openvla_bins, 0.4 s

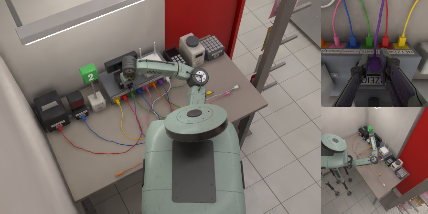R -174 -114 2019, -9 38 92, -87 42 -25, 20. Base. Camera 1771, -1 -54 -84

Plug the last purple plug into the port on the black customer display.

128 128 128 128 129 128 63 128 128 128
